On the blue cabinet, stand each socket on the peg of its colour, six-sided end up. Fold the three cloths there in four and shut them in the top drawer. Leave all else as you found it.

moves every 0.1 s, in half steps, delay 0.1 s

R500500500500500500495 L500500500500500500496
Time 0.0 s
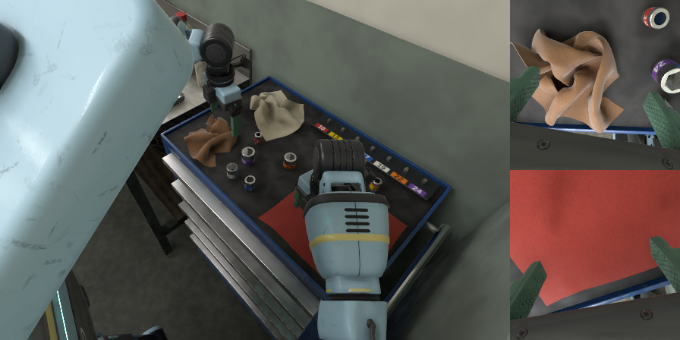C551 R539647329501600500553500415110e530608254 L483638403500600500554500416110e407591398

R500492493503496498500 L498492501502502499500
R500478480508492494493 L498482504502504496494
R499464466511486489500e537484446 L498468504504504492500
R503502498500500500500 L502502499500500500500
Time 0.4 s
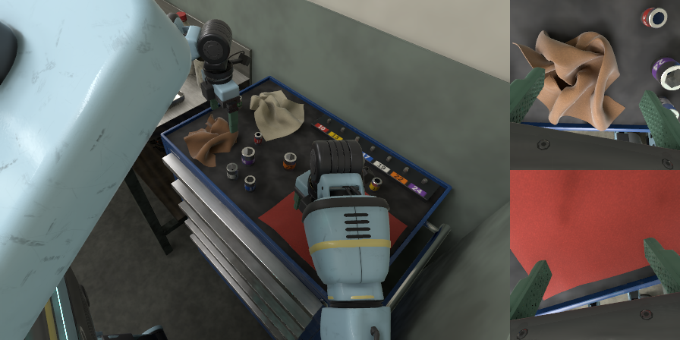C551 R538646328502600502555500417098e531609252 L482634404503600502553500415100e405590398

R500500500
L503512498
hold
hold
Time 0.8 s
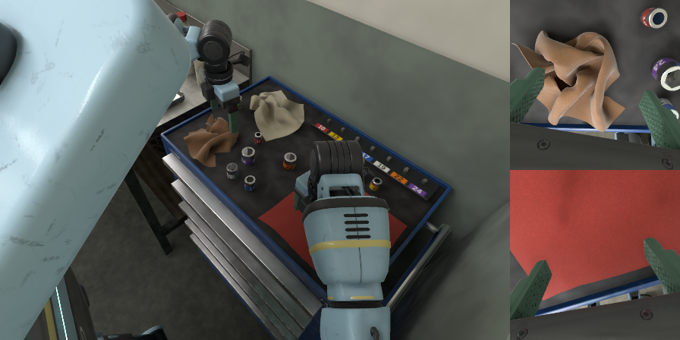C551 R538646328502600502556501417098e531609252 L483637404501600501553500415100e407591398

hold
B507498508
B521495524
B536491541
B544490549
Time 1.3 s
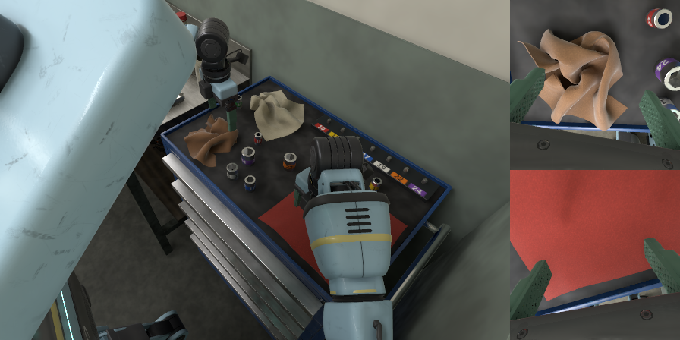C551 R540645334503600503560501420098e540609262 L481636408502600501557500418100e405591399

B543490548
B533492537
B517496520
hold
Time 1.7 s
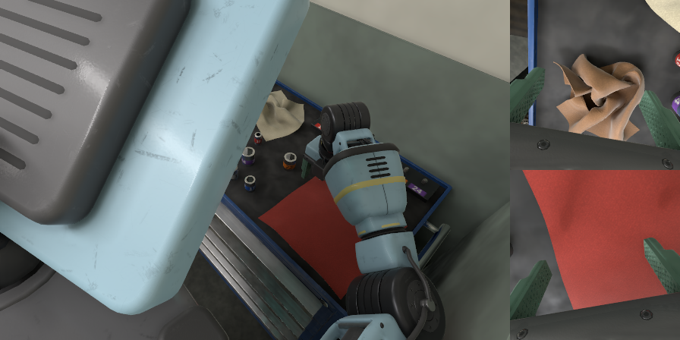C551 R547646356502600502569501428098e553609280 L479637421501600501567500426100e404591401

hold
hold
hold
hold
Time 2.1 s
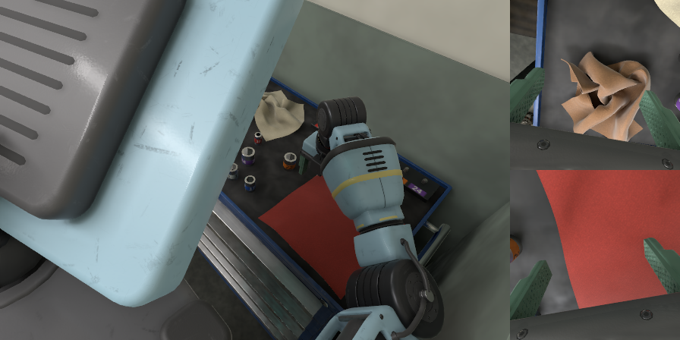C551 R545645355502600503569501428098e552609279 L477636420501600501567500426100e403591401

hold
hold
hold
hold
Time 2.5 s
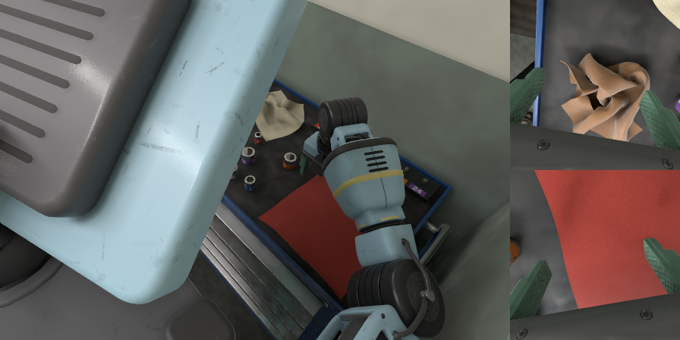C551 R546646355502600503569501428098e552609279 L478636420501600501567500426100e404591401

hold
E493488
E478461
E459428
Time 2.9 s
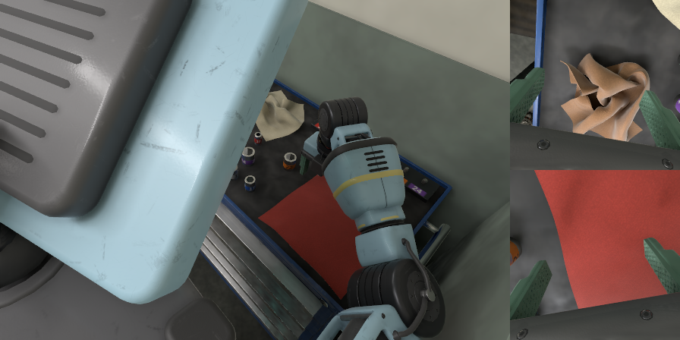C551 R546646355502600503569501428098e552609279 L478637420501600501567500426100e404591401

E444402
E439392
E445402
E461430
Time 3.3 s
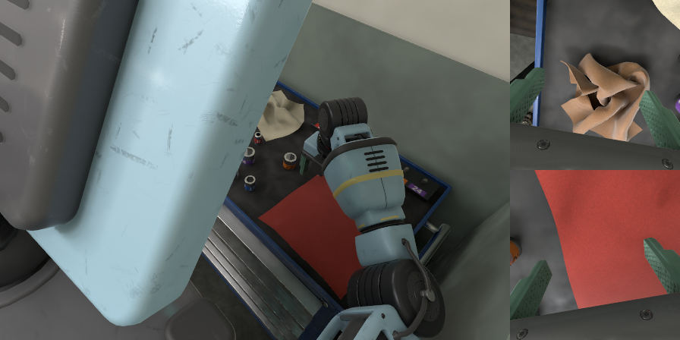C551 R546646355502600503569501428098e552609279 L478636420501600501567500426100e404591401

hold
hold
hold
hold
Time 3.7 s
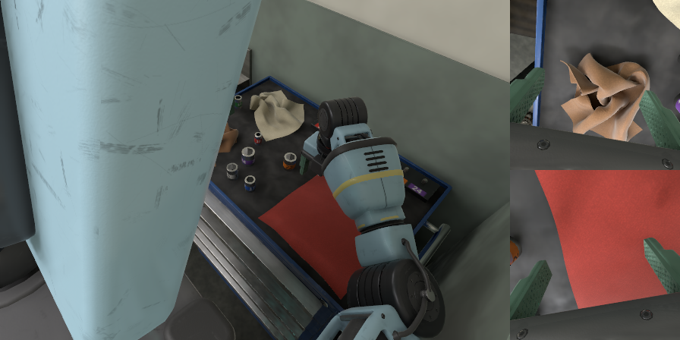C551 R546646355502600503569501428098e552609279 L478636420501600501567500426100e404591401

hold
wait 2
R501496496501498499500 L500498500501500499500
R501492490506496497495 L499496501503502497495
R502488483510492495500e524496474 L497492500503504497500
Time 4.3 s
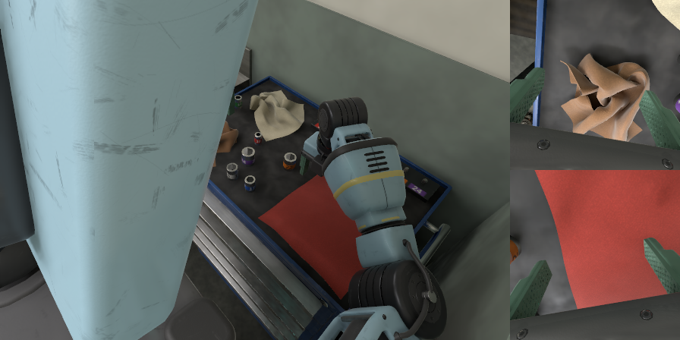C551 R546645354503600505571501429093e554609278 L478636421502600502567500426100e403591401

R503486479511488494494e534488463 L497490500504504496492
R505482472514486491500e535490456 L497486500504506493500
R503500500500500500495 L501500499500500500496
hold
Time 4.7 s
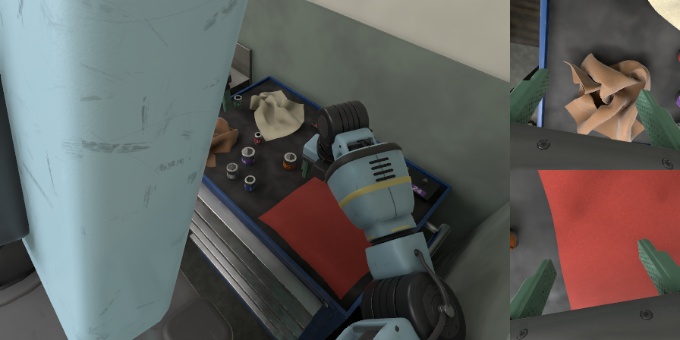C551 R546643353505599509573502432082e557608275 L477634421505600504564499424088e400590401

hold
L501500501
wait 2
L501500499 B500502500
B500507500
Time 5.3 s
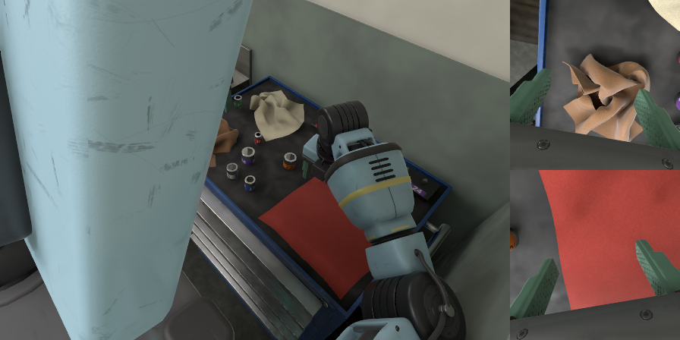C551 R546643353505599509573502432082e557608275 L477635421504600503566500425088e402590401

B500513500
B500519501
B500524501
B500528501
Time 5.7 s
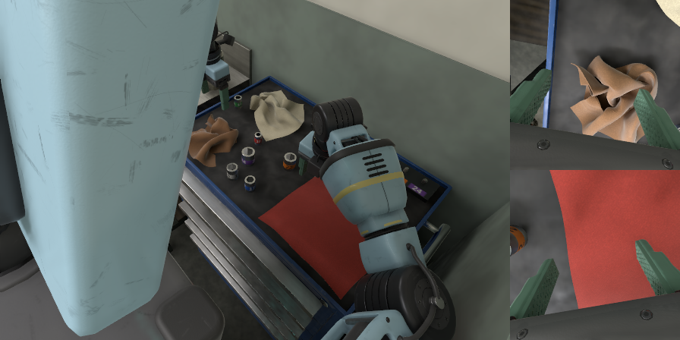C551 R542643357505599509573502432082e551608281 L473635425504600503566500425088e396590407

B500531501
B500534501
B500535501
B500535501
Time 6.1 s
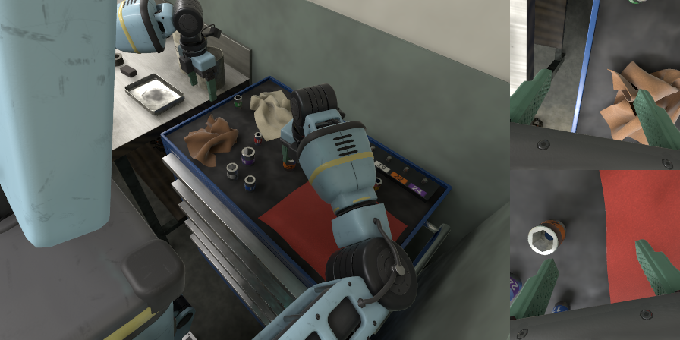C551 R532643368505599509574502432082e541608292 L463635436504600503566500425088e386590418

B500534501
B500532501
B500529501
B500525500
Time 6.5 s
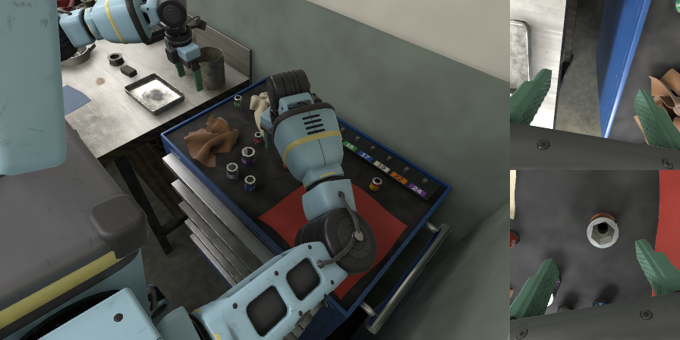C551 R521643379505599509574502433082e531608303 L452635447504600503566500425088e376590428

B500520500
B500515500
B500510501
hold
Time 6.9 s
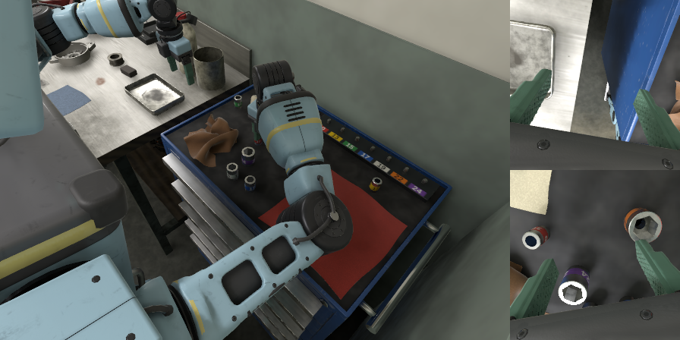C551 R516643386505599509574502433082e527608308 L446635453504600503566500425088e370590433

hold
hold
hold
hold
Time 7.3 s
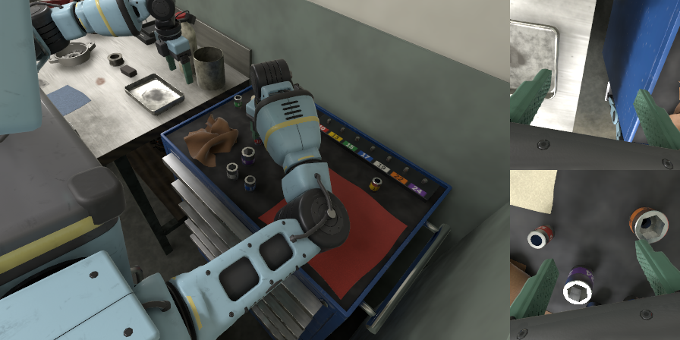C551 R516643386505599509574502433082e527608308 L446635453504600503566500425088e370590433

hold
hold
hold
E500502
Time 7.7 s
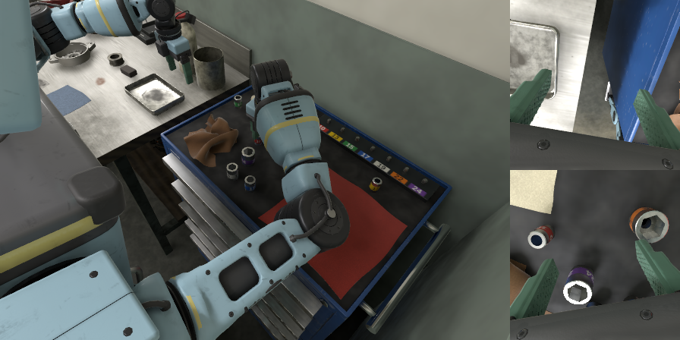C551 R515643386505599509574502433082e527608308 L446635453504600503566500425088e370590433

E500516
E500541
E500564
E500570
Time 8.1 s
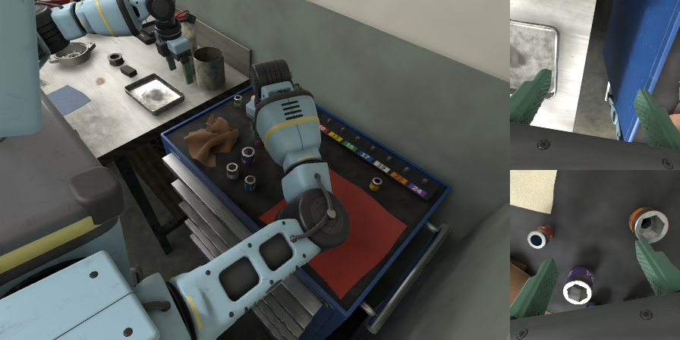C551 R515643386505599509574502433082e527608308 L446635453504600503566500425088e370590433

E500552
hold
hold
hold
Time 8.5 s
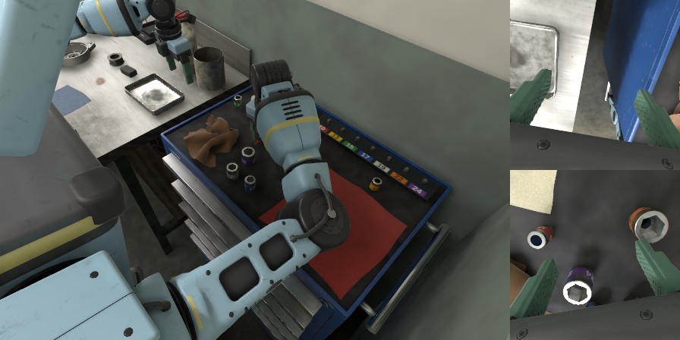C551 R515643386505599509574502433082e527608308 L446635453504600503566500425088e370590433

hold
hold
hold
R496498493503498497500
R492496485507498496496
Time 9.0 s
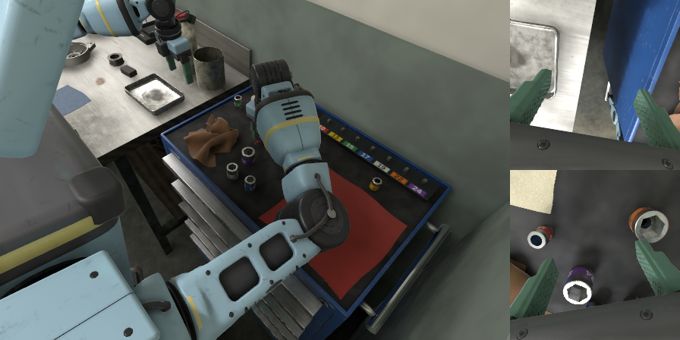C551 R515643385506599510574502433082e527608307 L446635453504600503566500425088e370590433

R491494475510498493500
R486490468512496490495
R480488460515494487500
R476488453517492485496
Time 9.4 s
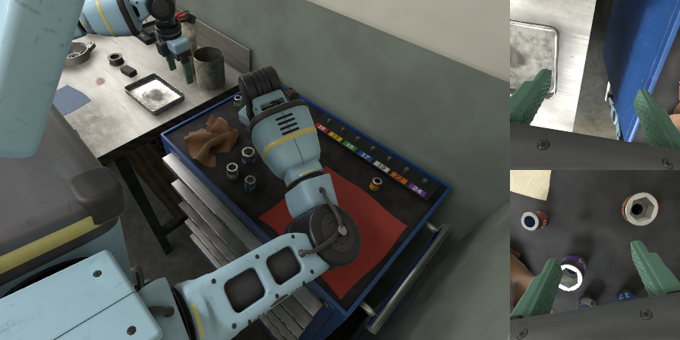C551 R512641379513597520577503436073e531611300 L446635453504600503566500425088e370590433

R476486447518492484500
R476484447521492484495
R476484450521492484500
R476484453518492484497
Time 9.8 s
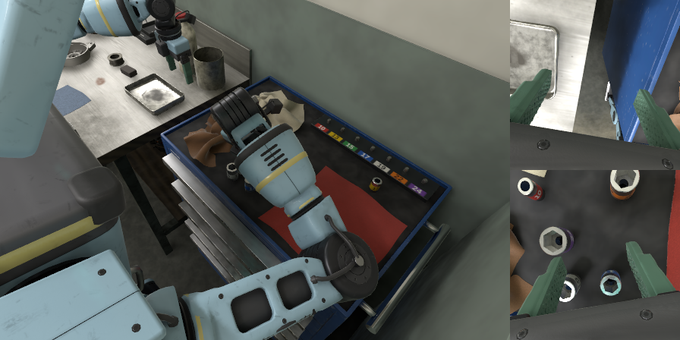C551 R506637367524590536581502441064e536614289 L446635453504600503566500425088e370590433

R479486458515492487500
R482488464514494488500
R486492474511496491500
R492494482505498494500
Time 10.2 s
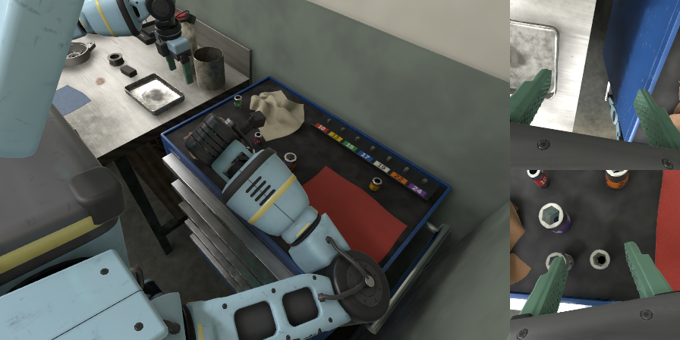C551 R502635359530583547584501445061e538615284 L446635453504600503566500425088e370590433

R497498492
R499500499
hold
hold
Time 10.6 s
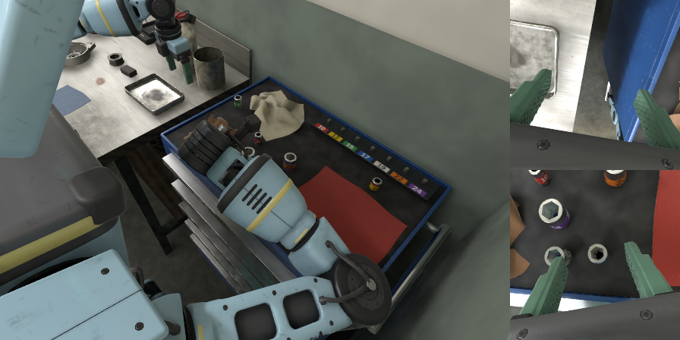C551 R501634358531583547584500445061e538615283 L446635453504600503566500425088e370590433

R503510503500498500496
R504522507500498500489e501504493
R506536511e500510492
R507544513
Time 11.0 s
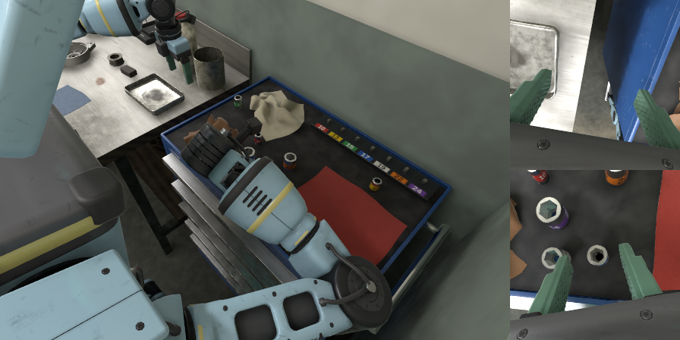C551 R502639359530583547584500446050e538616282 L446635453504600503566500425088e370590433

R507550513
R506550511
R503542508
R502532504501500501497
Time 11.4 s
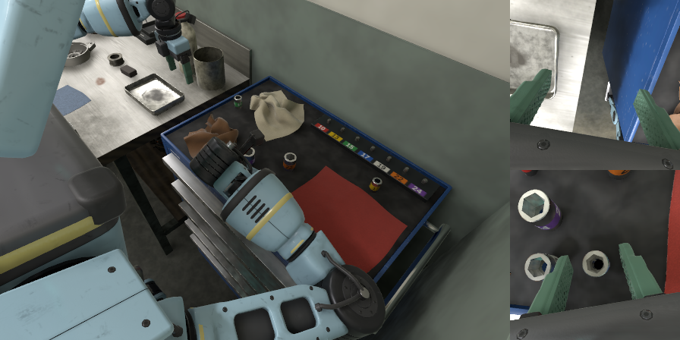C551 R504649362530583547584500446050e536621280 L446635453504600503566500425088e370590433

R501522501
R501512501
R500506500
hold
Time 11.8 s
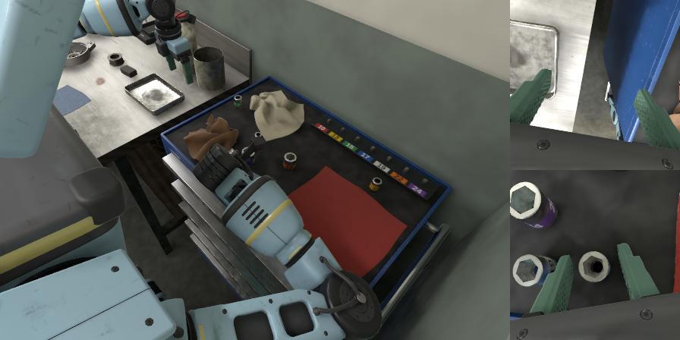C551 R504653362530583548584500446047e536623279 L446635453504600503566500425088e370590433

hold
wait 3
R500500500500500500460
R500500500500500500460
R500500500500500500460
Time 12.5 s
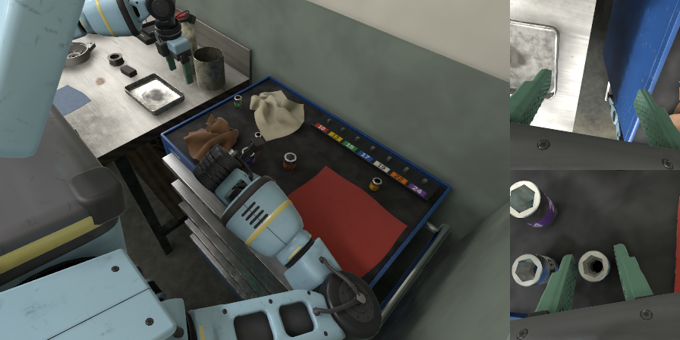C551 R504653362530583548584501446026e536623279 L446635453504600503566500425088e370590433

hold
hold
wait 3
R503488500
R506474503
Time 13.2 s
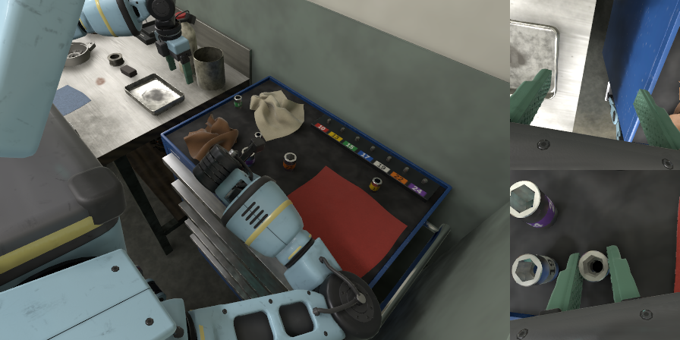C551 R504652362530583548584501446026e536622279 L446635453504600503566500425088e370590433

R510458504
R517450505e510466510
R527452509501502499500
R540462513501504499500
